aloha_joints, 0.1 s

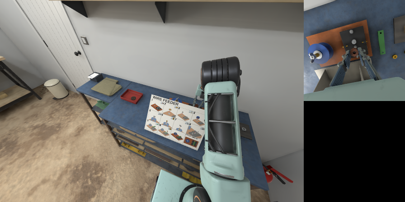R joints -19 51 -26 78 25 51 -11, 650 31 935, 9 0 -100, -2 -100 0, 29. Torso joints 404. Base. Camera -5 165 1543, 65 26 -71, 37 -93 0
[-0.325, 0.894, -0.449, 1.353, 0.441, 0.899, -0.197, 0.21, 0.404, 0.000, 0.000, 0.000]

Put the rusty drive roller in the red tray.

[-0.364, 0.874, -0.443, 1.313, 0.407, 0.958, -0.193, 0.01, 0.404, 0.000, 0.000, 0.000]
